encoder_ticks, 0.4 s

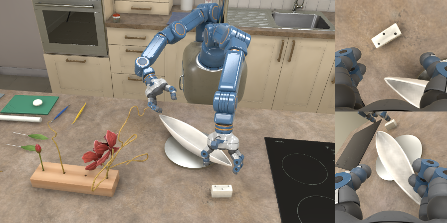R joints -47 103 25 24 35 54 34, 292 521 144, -47 80 -37, 78 18 -60, 60, tips 0 -42 116, 15 41 117, -15 40 117. L joints 96 47 29 52 -35 46 83, 100 856 107, 2 36 -93, 87 -46 -16, 87, tips 0 56 116, 15 -54 118, -15 -54 118. Torso joints 285. Camera 312 1634 871, -2 -82 -57, -100 2 1
1518,3224,2330,2319,2445,2661,2436,60,0,-42,116,15,41,117,-15,40,117,3138,2587,2377,2636,1653,2572,2994,87,0,56,116,15,-54,118,-15,-54,118,285

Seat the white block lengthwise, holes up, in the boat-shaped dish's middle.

1517,3227,2330,2314,2445,2662,2437,60,0,-42,116,15,41,117,-16,41,117,3116,2630,2342,2566,1688,2547,3144,88,0,56,116,15,-54,118,-15,-54,118,285
